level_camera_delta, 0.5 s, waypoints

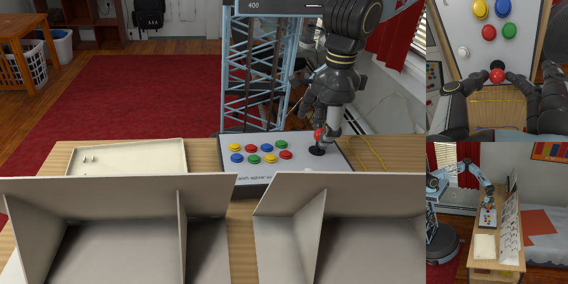R 266 432 627, 0 100 -1, 6 1 100, 32, tips 0 -29 175, 30 100 175, 0 27 178, -30 95 176. Camera 537, 0 59 81, 100 0 0

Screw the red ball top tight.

R500500500500407500511t500494500i500521486m500506500r500527484
